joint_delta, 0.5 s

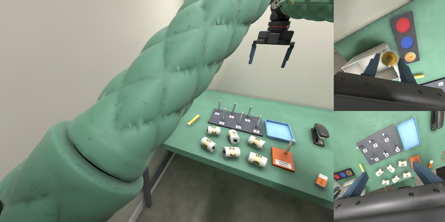R joints 117 4 -101 56 -63 97 -129, 907 117 337, 0 0 -100, 0 -100 0, 110. L joints 129 -13 127 102 -126 -62 -4, 715 551 123, -1 0 -100, 89 -45 0, 45. Torso joints 487. Camera 136 58 471, 68 53 -50, 61 -79 -1

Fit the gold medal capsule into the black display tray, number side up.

R501501501502501500501500 L434535458392523453726496
